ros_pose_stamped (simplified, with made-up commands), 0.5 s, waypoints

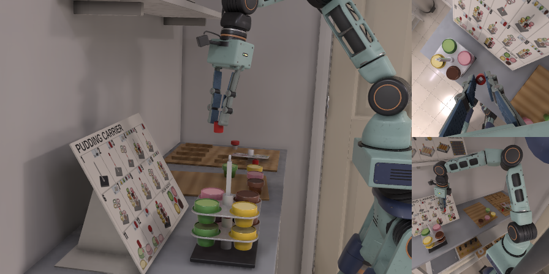R 487 269 291, 13 15 -98, 79 -62 1, 23. Base. Camera 368 1407 474, 13 -97 -20, -99 -14 3
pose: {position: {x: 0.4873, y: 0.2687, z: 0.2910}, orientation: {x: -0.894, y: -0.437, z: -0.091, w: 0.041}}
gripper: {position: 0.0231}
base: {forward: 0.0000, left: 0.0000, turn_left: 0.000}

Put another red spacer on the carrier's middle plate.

pose: {position: {x: 0.4896, y: 0.3211, z: 0.3021}, orientation: {x: -0.864, y: -0.492, z: -0.096, w: 0.050}}
gripper: {position: 0.0129}
